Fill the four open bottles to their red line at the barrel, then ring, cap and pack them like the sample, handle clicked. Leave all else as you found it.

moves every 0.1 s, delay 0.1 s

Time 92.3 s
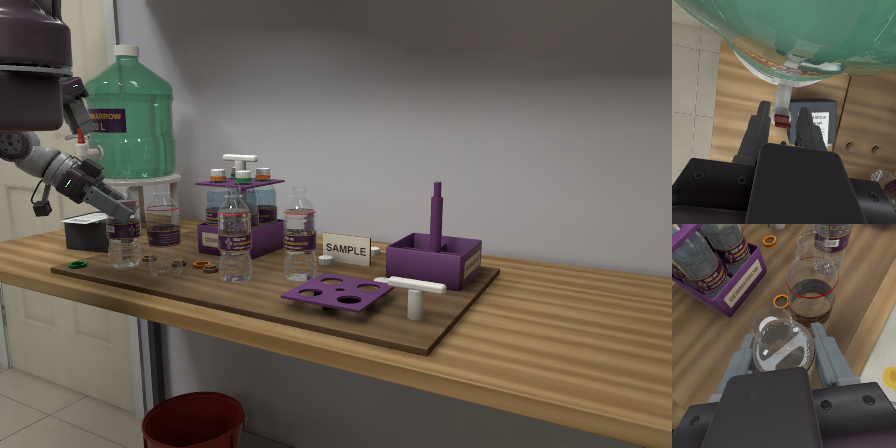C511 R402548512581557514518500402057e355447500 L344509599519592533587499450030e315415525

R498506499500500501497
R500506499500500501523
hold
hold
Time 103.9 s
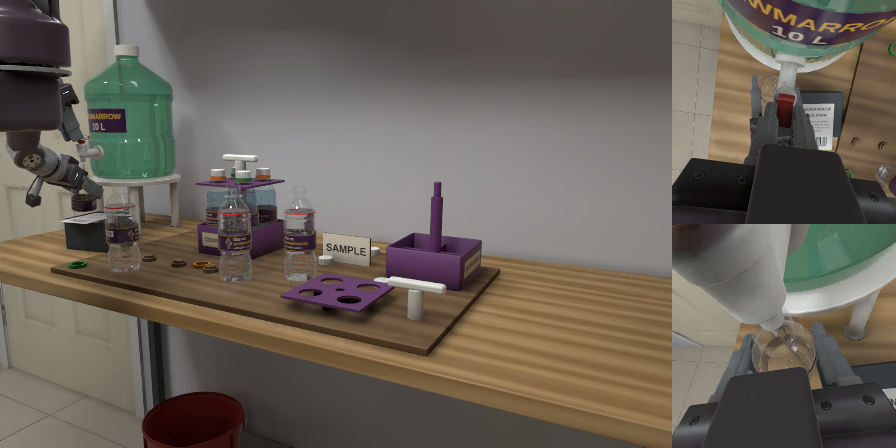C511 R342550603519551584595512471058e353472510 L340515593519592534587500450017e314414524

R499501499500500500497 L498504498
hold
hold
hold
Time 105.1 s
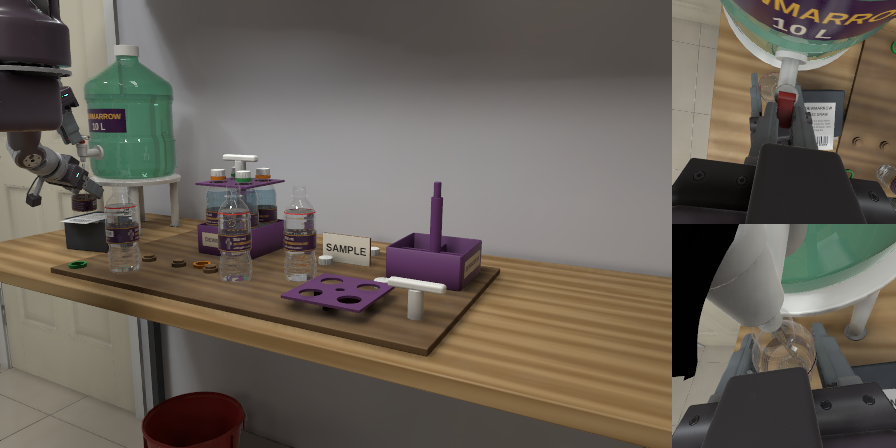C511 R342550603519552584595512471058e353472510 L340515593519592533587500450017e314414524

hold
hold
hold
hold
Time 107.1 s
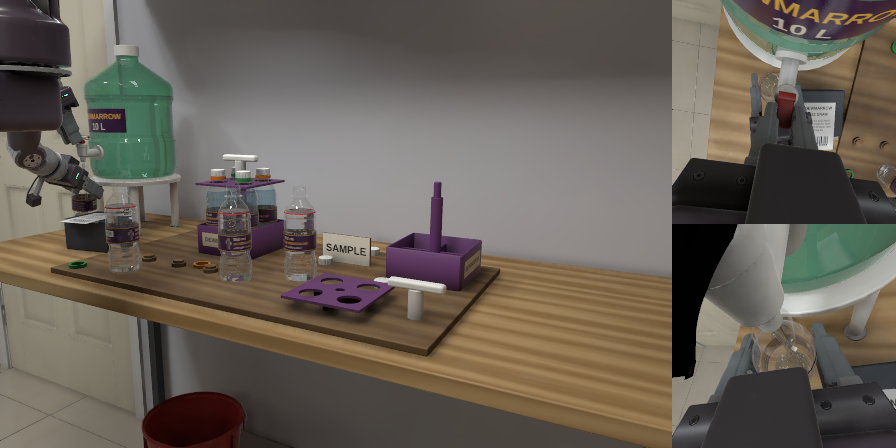C511 R342550603519552583595512471058e353472510 L340515593519592533587500450017e314414524

hold
hold
hold
hold
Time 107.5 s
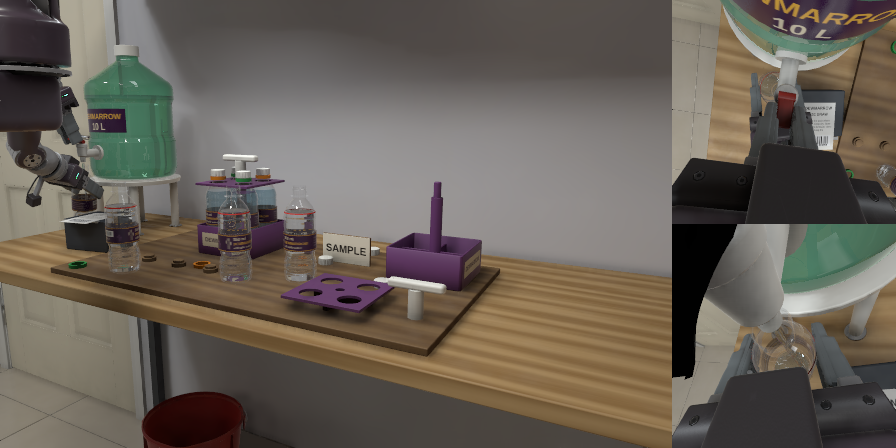C511 R342550603519552583595512471058e353472510 L340515593519592533587500450017e314414524

hold
hold
hold
hold
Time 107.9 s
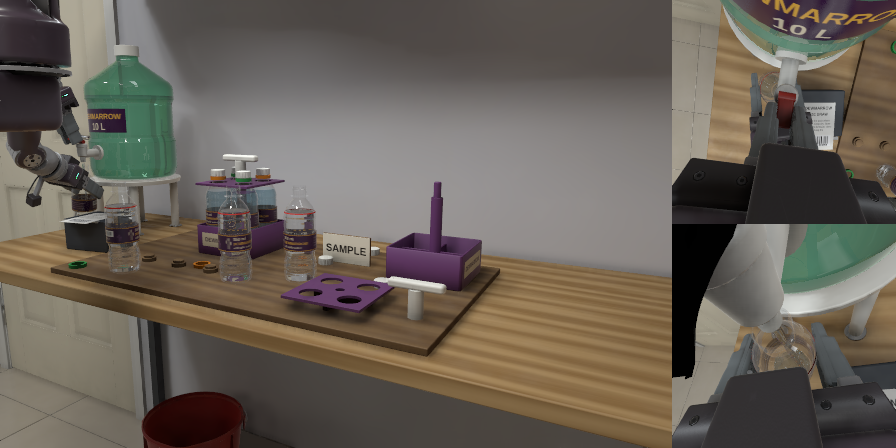C511 R342550603519552583595512471058e353472510 L340515593519592533587500450017e314414524

hold
hold
hold
hold
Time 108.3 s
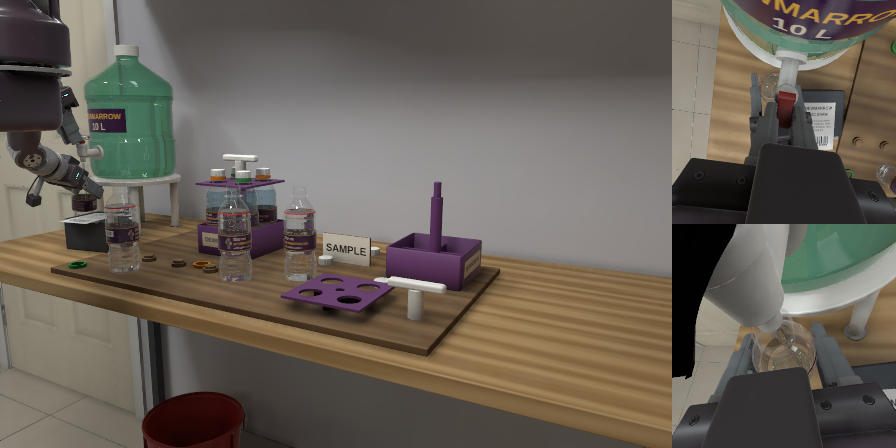C511 R342550603519552583595512471058e353472510 L340515593519592533587500450017e314414524

hold
hold
hold
hold
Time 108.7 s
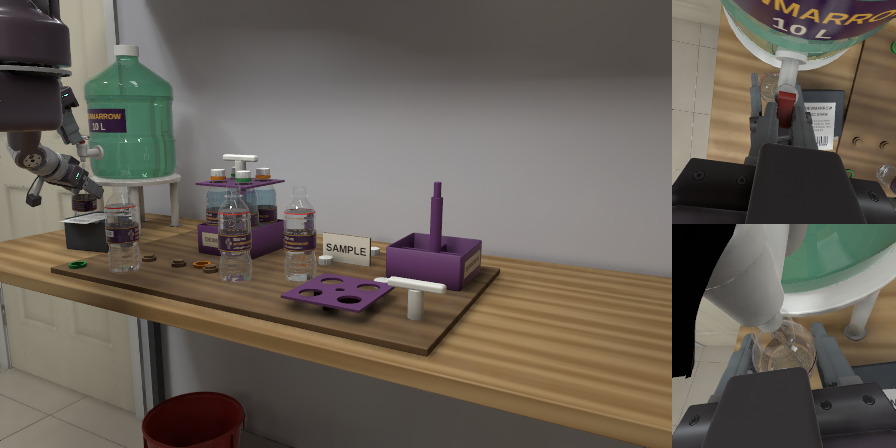C511 R342550603519552583595512471058e353472510 L340515593519592533587500450017e314414524

hold
hold
hold
hold
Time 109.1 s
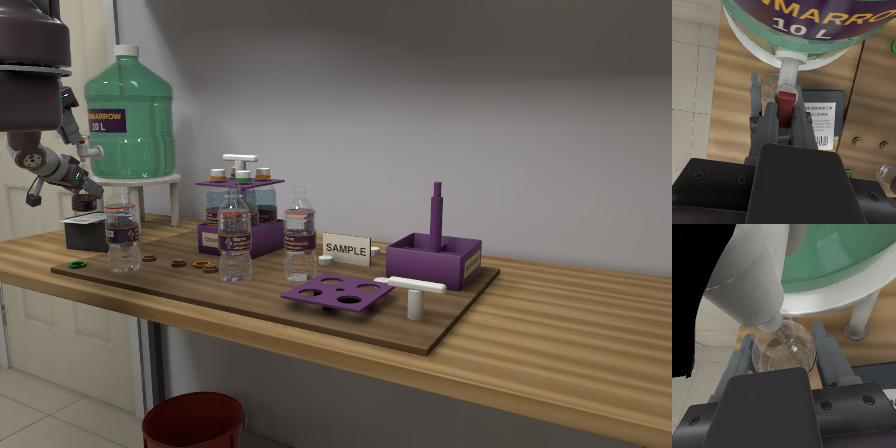C511 R342550603519552583595512471058e353472510 L340515593519592533587500450017e314414524

hold
hold
hold
hold
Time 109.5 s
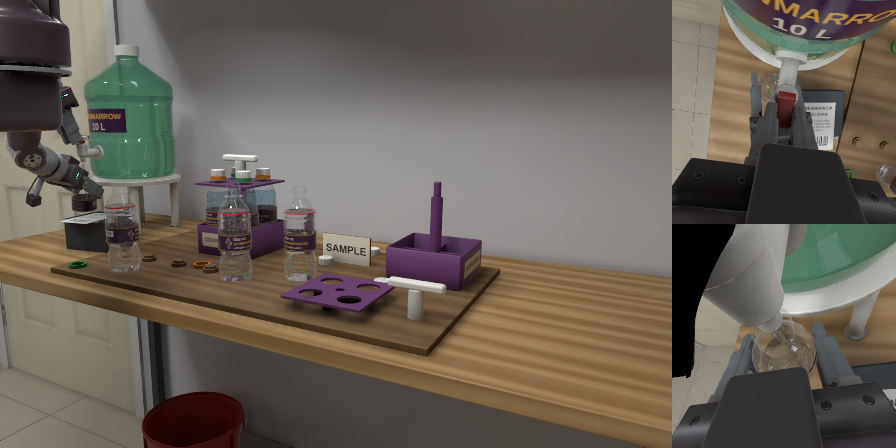C511 R342550603519552583595512471058e353472510 L340515593519592533587500450017e314414524

hold
hold
hold
hold
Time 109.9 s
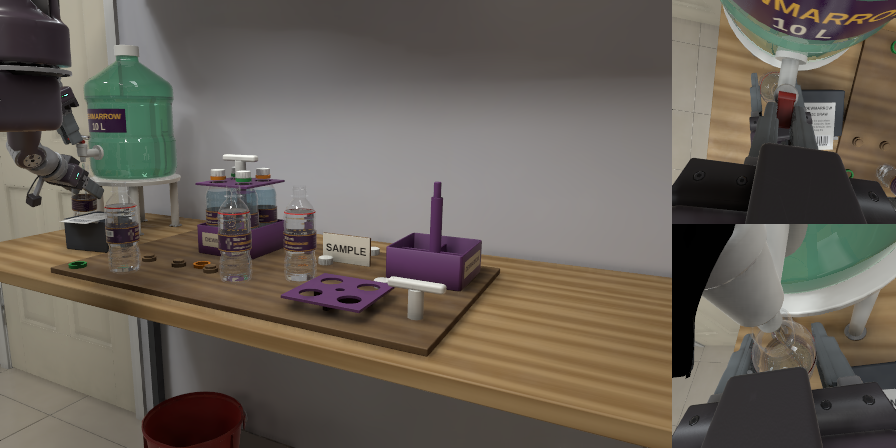C511 R342550603519552583595512471058e353472510 L340515593519592533587500450017e314414524

hold
hold
hold
hold
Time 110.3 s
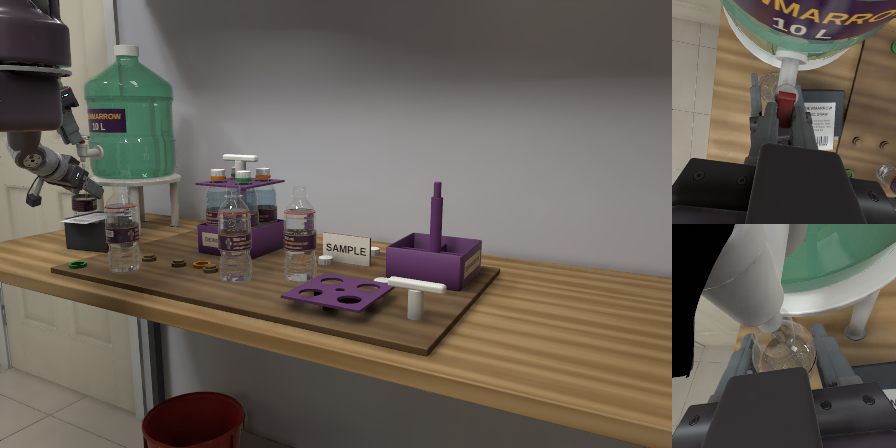C511 R342550603519552583595512471058e353472510 L340515593519592533587500450017e314414524

hold
hold
hold
hold
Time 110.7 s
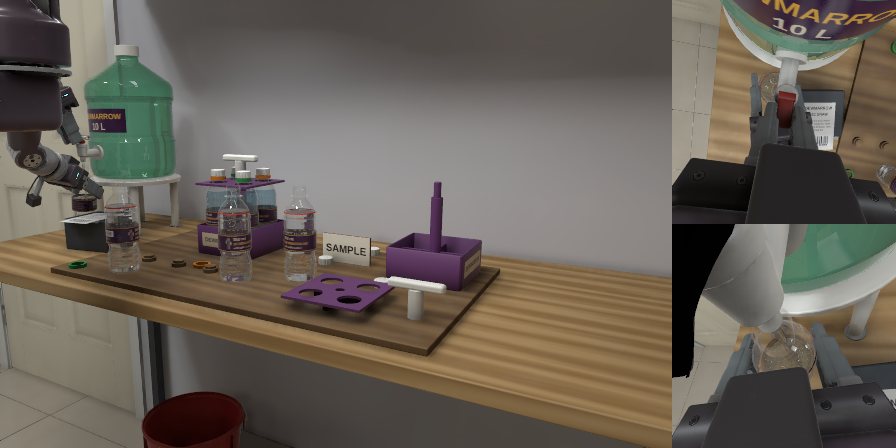C511 R342550603519552583595512471058e353472510 L340515593519592533587500450017e314414524

hold
hold
hold
hold
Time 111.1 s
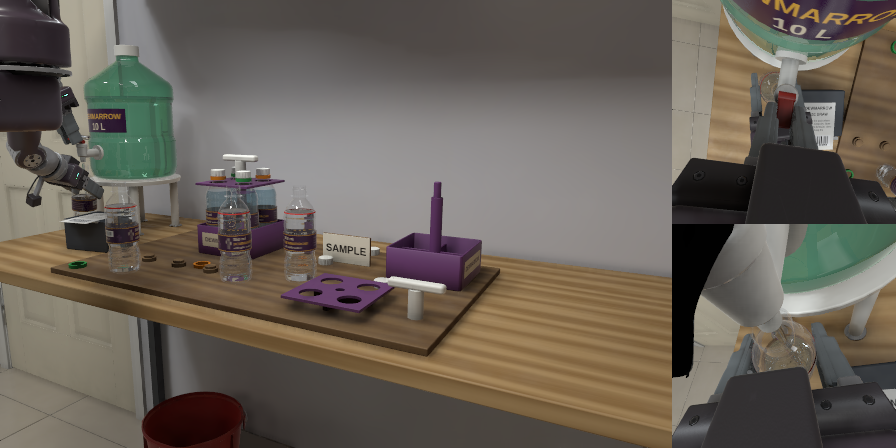C511 R342550603519552583595512471058e353472510 L340515593519592533587500450017e314414524

hold
hold
hold
hold
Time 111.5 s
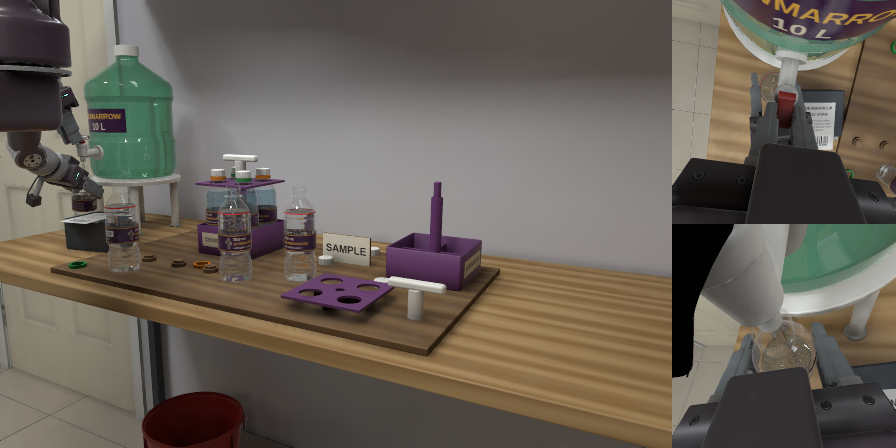C511 R342550603519552583595512471058e353472510 L340515593519592533587500450017e314414524

hold
hold
hold
hold
